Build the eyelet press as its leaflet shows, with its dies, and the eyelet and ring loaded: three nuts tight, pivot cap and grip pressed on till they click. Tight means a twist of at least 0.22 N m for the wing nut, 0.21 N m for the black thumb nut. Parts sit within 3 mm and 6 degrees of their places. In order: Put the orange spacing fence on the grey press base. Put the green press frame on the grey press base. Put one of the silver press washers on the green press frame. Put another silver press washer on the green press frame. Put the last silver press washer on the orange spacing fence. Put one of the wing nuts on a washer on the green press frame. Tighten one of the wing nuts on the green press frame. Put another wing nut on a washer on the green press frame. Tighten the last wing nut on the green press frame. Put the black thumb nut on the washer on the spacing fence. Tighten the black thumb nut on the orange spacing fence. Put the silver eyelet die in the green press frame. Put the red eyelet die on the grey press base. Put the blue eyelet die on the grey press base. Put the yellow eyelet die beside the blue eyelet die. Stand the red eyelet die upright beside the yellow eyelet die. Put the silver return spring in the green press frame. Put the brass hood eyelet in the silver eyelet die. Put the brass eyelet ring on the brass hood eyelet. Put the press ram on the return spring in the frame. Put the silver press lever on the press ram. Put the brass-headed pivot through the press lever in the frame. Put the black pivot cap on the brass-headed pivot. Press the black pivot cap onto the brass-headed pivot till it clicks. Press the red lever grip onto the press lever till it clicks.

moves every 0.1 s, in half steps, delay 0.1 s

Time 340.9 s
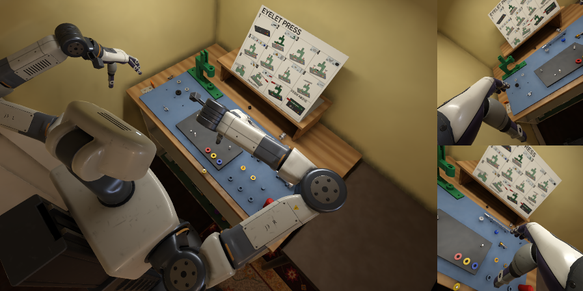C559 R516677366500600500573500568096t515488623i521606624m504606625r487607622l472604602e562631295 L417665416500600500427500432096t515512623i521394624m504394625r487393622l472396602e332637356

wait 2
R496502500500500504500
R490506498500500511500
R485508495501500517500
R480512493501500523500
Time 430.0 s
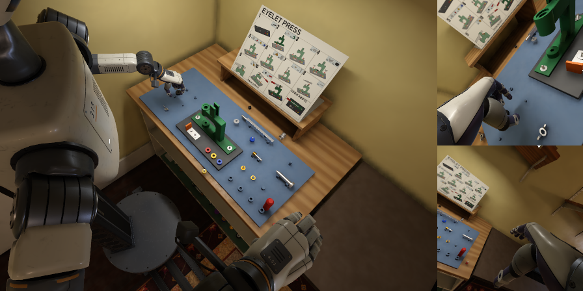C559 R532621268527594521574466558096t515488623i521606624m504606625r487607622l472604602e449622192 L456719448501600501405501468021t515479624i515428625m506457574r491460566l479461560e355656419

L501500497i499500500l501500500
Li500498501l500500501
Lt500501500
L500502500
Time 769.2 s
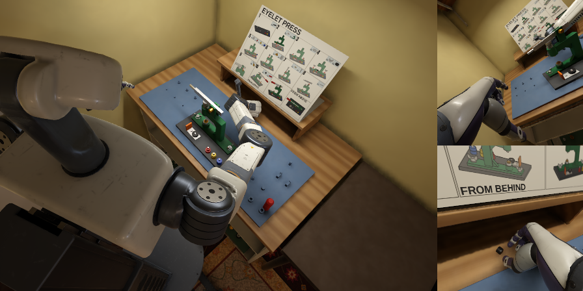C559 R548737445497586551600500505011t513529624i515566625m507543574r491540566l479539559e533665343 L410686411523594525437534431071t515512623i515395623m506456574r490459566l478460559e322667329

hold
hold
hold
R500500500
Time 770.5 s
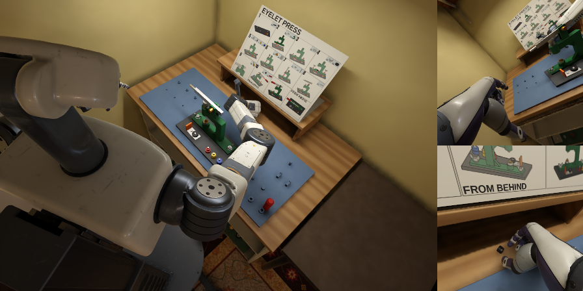C559 R548737446497586551600500505013t515527624i515567626m507543574r491540566l479539559e536664344 L405686410522594526439534428071t515512623i515395623m506456574r490459566l478460559e320667325

R539500470500506500500 B500500518
R545500468500508500500 B500500519
R546500465500508500500i500499500 B500500520
R548502464500510500500 B500500521
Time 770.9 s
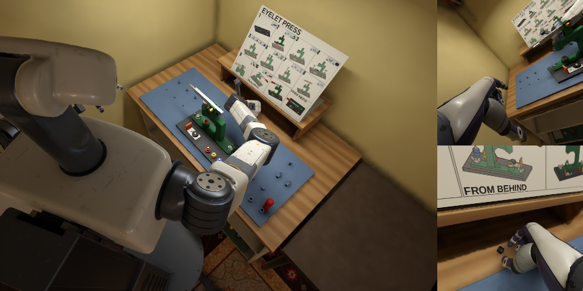C559 R548737446497586551600500506013t515527624i515567626m507543574r491540566l479539559e539664345 L399686408521594527443534425071t515512623i515395623m506456574r490459566l478460559e319667319

R552502463500510500500 B500500522
R553500462500510500500e538494473 B500500524
R553500460500510500500e540492472 B500500524
R554500459500510500500 B500500525
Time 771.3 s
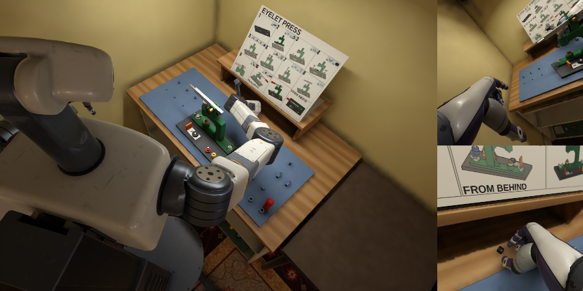C559 R548737446497586551600500505012t515527624i515566626m507543574r491540566l479539559e543664346 L392686405519594528447534422071t515512623i515395623m506456574r490459566l478460559e317667311

R556500459498510501500 B500500525
R558500458498510501500 B500500525
R556500459500510500500 B500500525
R556500459500510500500 B500500525
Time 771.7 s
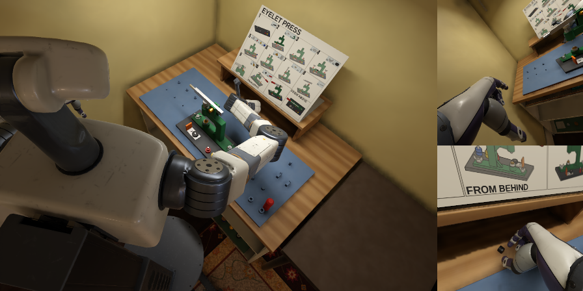C559 R547737446497586551600500506012t515527624i515566626m507543574r491540566l479539559e546663348 L382686401517594530454534418071t515512623i515395623m506456574r490459566l478460559e315667302

R554500459500510500500e536490472 B500500524
R556502459500510500500e536488472 B500500524
R553500462500510500500 B500500523
R552500463500510500500 B500500523
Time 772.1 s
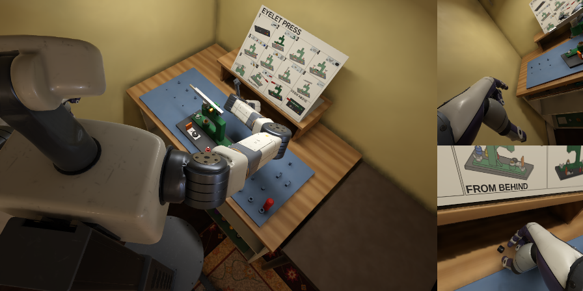C559 R547737446497586551600500506012t515527624i515566626m507543574r491540566l479539559e549662350 L375686397515594531459534416071t515512623i515395623m506456574r490459566l478460559e314666293

R548500464500510500500 B500500522
R545500468500508500500 B500500521
R545500468500508500500 B500500519
R540500472500508500500 B500500517
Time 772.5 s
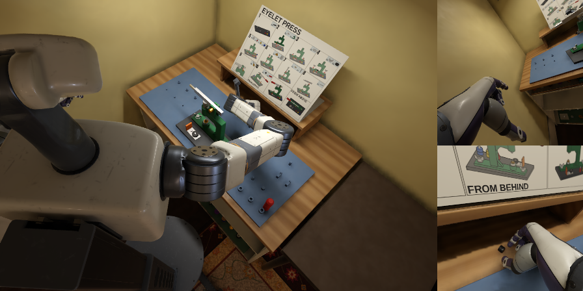C559 R547737446497586551600500506012t515527624i515566626m507543574r491540566l479539559e551661351 L367686392513594532465534413071t515512623i515395623m506456574r490459566l478460559e314666285

R537500474500506500500 B500500516
R534500477500506500500 B500500515
R530500479500506500500e519490488 B500500513
R525500483 B500500511
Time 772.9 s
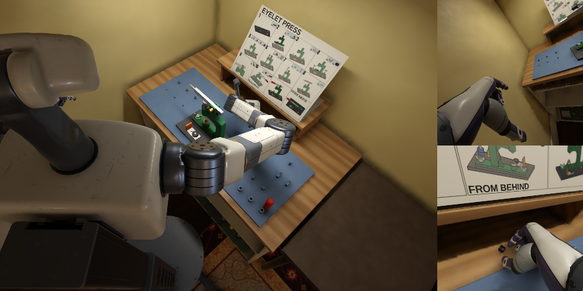C559 R547737446497586551600500506012t515527624i515566626m507543574r491540566l479539559e552660352 L362686389511594532469534411071t515512623i515395623m506456574r490459566l478460559e314666279

R521500487500504500500 B500500509
R517502488 B500500507
R511502491 B500500505
R507500495 B500500503
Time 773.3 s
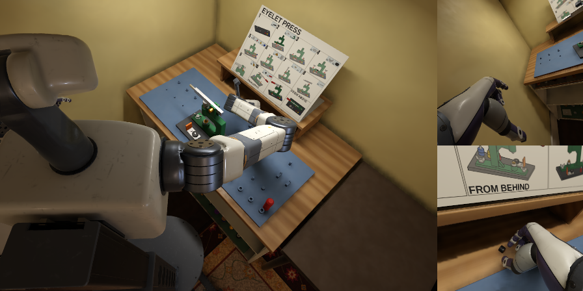C559 R547737446497586551600500506012t515527624i515566626m507543574r491540566l479539559e553658354 L359686387510594533472534410071t515512623i515395623m506456574r490459566l478460559e314667275

hold
hold
hold
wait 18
R497498499498512501500
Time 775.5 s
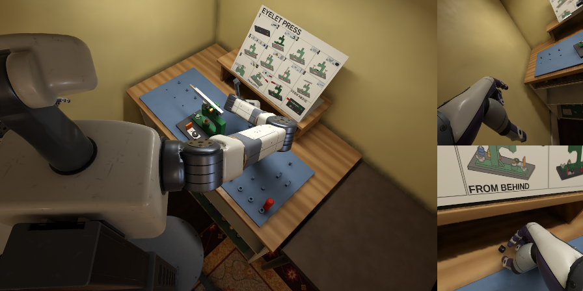C559 R547737446497586551600500506012t515527624i515566626m507543574r491540566l479539559e553658354 L358686386510594533472534410071t515512623i515395623m506456574r490459566l478460559e314667275

R497498497498524501500
R493496499497530499500
R496496500497530499500
R496496500496530502500
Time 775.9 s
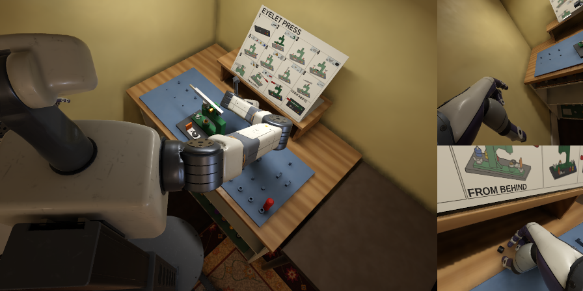C559 R546736446505587550600500491012t515527624i515566626m507543574r491540566l479539559e550660356 L358686386510594533472534410071t515512623i515395623m506456574r490459566l478460559e314667275

R497498499496528502500
R496498500498518501500
R497500499499508498500
R500500500
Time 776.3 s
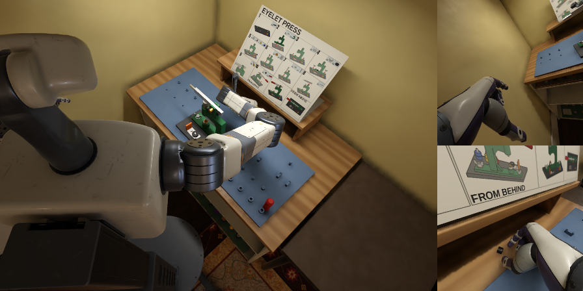C559 R546736446511587547597500476012t515527624i515566626m507543574r491540566l479539559e545662360 L358686386510594533472534410071t515512623i515395623m506456574r490459566l478460559e314667275

hold
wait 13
R501500502500502500500
R502506510500504500500
R504510520501508502500
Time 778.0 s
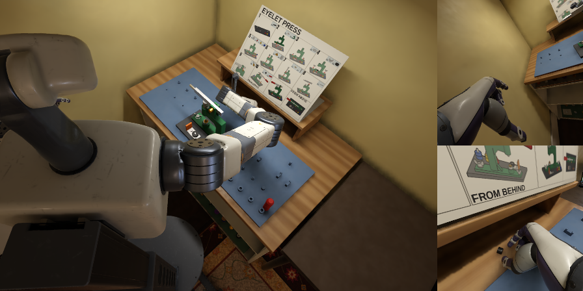C559 R546736446512587547597500475012t515527624i515566626m507543574r491540566l479539559e544662360 L358686386510594533472534410071t515512623i515395623m506456574r490459566l478460559e314667275

R503512523
R503510518
R502506510
hold
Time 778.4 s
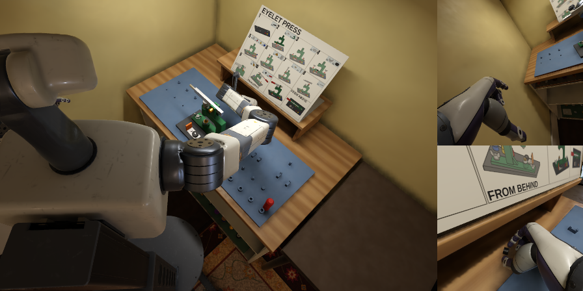C559 R547738449513587547596501472012t515527624i515566626m507543574r491540566l479539559e540663363 L358686386510594533472534410071t515512623i515395623m506456574r490459566l478460559e314667275

hold
Ri500501500
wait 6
Rt500499500
Rt500502500i500498500
Rt500505500i500495500
hold
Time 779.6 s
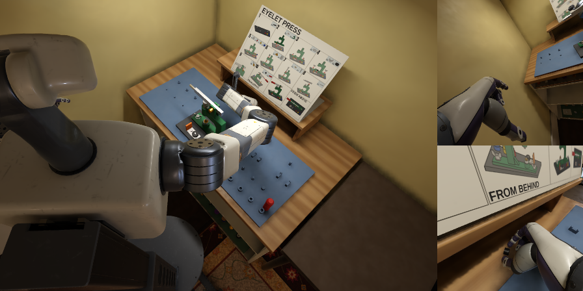C559 R547738450513587547596501472012t515528624i515566626m507543574r491540566l479539559e540663363 L358686386510594533472534410071t515512623i515395623m506456574r490459566l478460559e314667275

Rt500505500i501494500
Rt500504500i501494500
Rt499504500i500494500
Rt500502499i500497499
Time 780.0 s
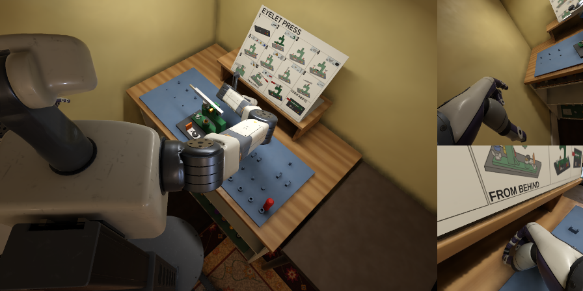C559 R547738450513587547596501472005t516532625i516561626m507543574r491540566l479539559e540663363 L358686386510594533472534410071t515512623i515395623m506456574r490459566l478460559e314667275

Rt500509497i501490496m500500499r499500499l500500499
Rt501516494i503484493m500500497r500500497l501500497
Rt501519493i503483493
Rt501519493m500500497r500500497
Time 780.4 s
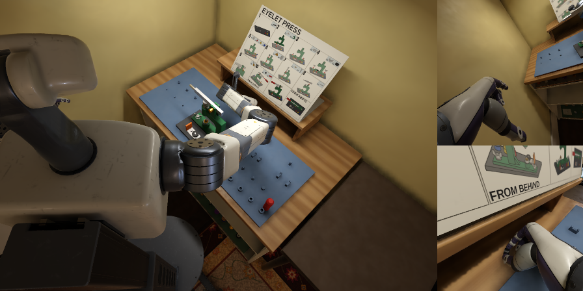C559 R547738450513587547596501472003t516533624i516558625m507543573r490540565l479539558e540663363 L358686386510594533472534410071t515512623i515395623m506456574r490459566l478460559e314667275

R499496492t501518494i503483494m500500497r500500497l501500498
R494488481m500500497l500500498
R490472465496498502500t501517495i503484494m500500497r500500497l500500498e538480482
R486454456493496505500t501511497i501489496m500500497r500500497l500500498
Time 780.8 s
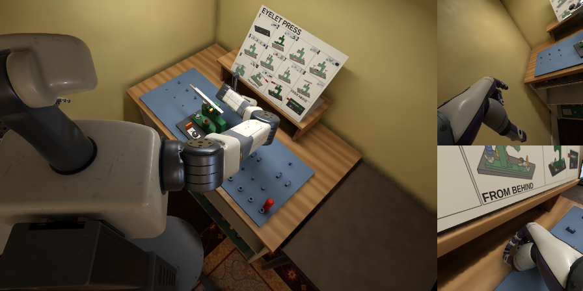C559 R546737447513587547596500472002t515534624i516559626m507544569r491540561l479539555e541663362 L358686386510594533472534410071t515512623i515395623m506456574r490459566l478460559e314667275

R479428450483488512500t501507498i500492497m500500497l500501498
R472406449472478521500t502510497i501490497m500500497r500501498l500501498
R464388452462468529500t502512496i502488496m500500497
R460384458459460532500t502514495i503486495m500501498r499501499l500501499e553430475
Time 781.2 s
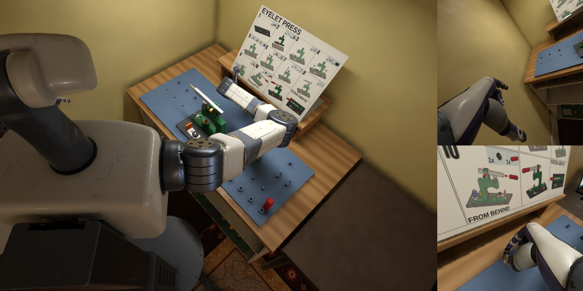C559 R541722437501594535598506481003t515533624i516559626m507544565r491540558l479540552e553655356 L358686386510594533472534410071t515512623i515395623m506456574r490459566l478460559e314667275

R462398466469448524500t502516495i503484494m500501498r499501499l500501499
R468418475487438510500t502517494i503482493
R474440479503430501500r500501499l500501499
R479450481510426498500i502483493r500501499
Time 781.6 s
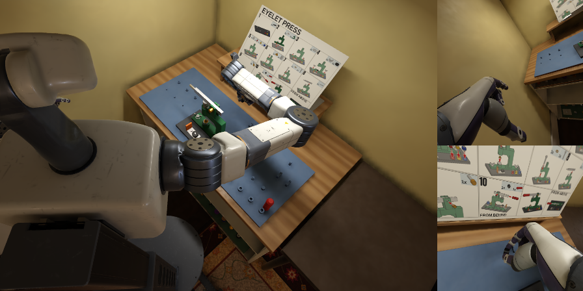C559 R533704430481597515597517515002t516534624i516559626m507545563r490541557l478541551e562644351 L358686386510594533472534410071t515512623i515395623m506456574r490459566l478460559e314667275

R482460484513426499500t501512496i501487495
R483464486513428501500t501514495i502485494r500501499
R484468487514428503500t502516495i503484494
R486468487512426503500t502518494i503483493
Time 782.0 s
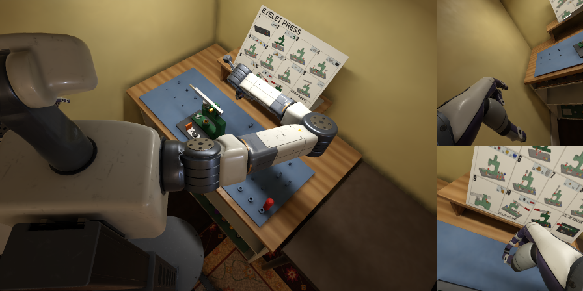C559 R530696426474596512578513561003t516534624i516559625m507545563r490542556l478542551e570637339 L358686386510594533472534410071t515512623i515395623m506456574r490459566l478460559e314667275

R486468487513426505500
R486470487512428508500
R483472486511428511500
R483474486511428511500
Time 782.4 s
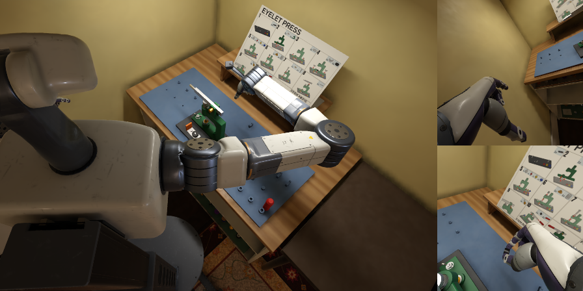C559 R526690423467594505538509592003t516534624i516558625m507545563r490543556l478542551e575631328 L358686386510594533472534410071t515512623i515395623m506456574r490459566l478460559e314667275

R479478485509428511500
R476482484507428512500
R473488483505428513500
R470492480504426516500
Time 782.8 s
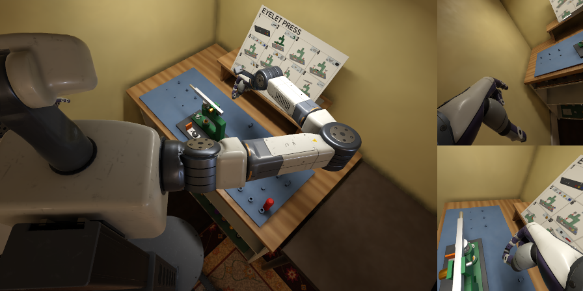C559 R522686420462592494496505600003t516534624i516558625m507545563r490543556l478542551e577628325 L358686386510594533472534410071t515512623i515395623m506456574r490459566l478460559e314667275

R463498474504426516500e490518533
R457504470502428514500e487520540
R456506469500442511500t501517494i503484494
R461508471499464507500t501516494
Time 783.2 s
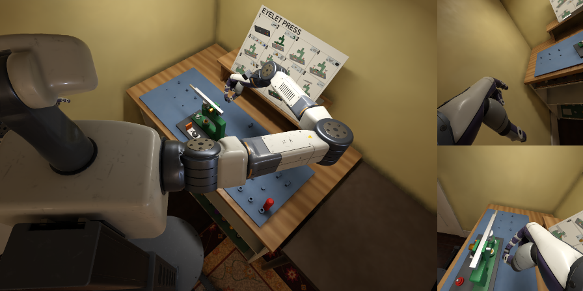C559 R515685414460589476448500586003t516534624i516558625m507545563r490543556l478542551e575631330 L358686386510594533472534410071t515512623i515395623m506456574r490459566l478460559e314667275

R475506478499482503500t501513496i502487496
Rt501507498i501493498
hold
R500502500i501492497
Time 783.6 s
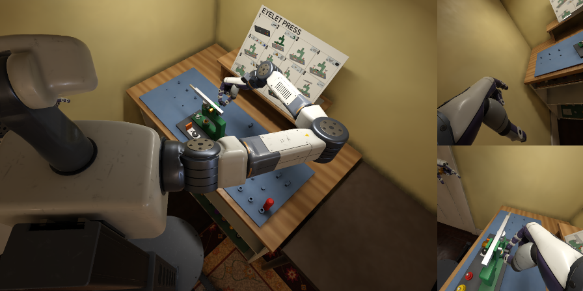C559 R510686410463587469434499575003t516534624i516559626m507545563r490543556l478542551e574633333 L358686386510594533472534410071t515512623i515395623m506456574r490459566l478460559e314667275

hold
hold
hold
hold
hold
